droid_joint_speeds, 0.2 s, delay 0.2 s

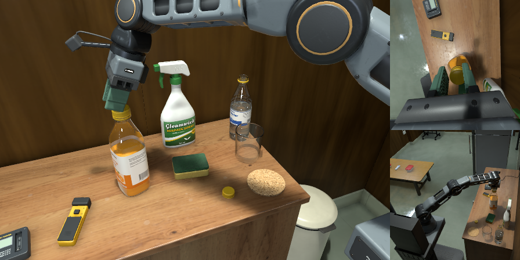R joints 51 54 45 21 67 -58, 519 -475 258, 41 2 -91, 1 -100 -2, 31. Torso joints 531. Camera 546 108 550, -28 -78 -55, -94 35 -2

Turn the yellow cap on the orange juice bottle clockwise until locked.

[0.00, 0.07, -0.07, -0.03, 0.03, 0.02, 0.67, 0.000]
